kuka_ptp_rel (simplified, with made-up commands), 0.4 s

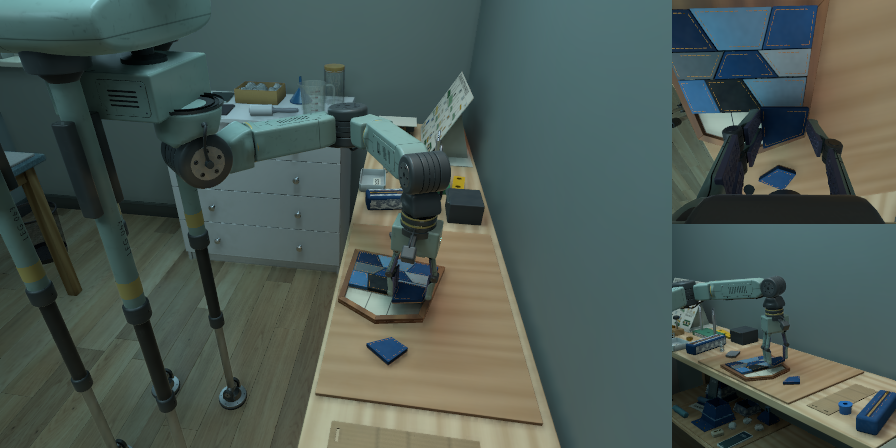R joints -49 89 85 115 89 95 34, 672 -58 61, 1 1 -100, 99 -16 1, 57. Torso joints 575. Base. Camera 655 -728 608, -17 83 -53, 98 20 0

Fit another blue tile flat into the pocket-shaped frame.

PTP_REL {A1 1.13, A2 -0.39, A3 0.67, A4 0.50, A5 0.16, A6 -0.37, A7 -2.65}
GRIP(52.3)
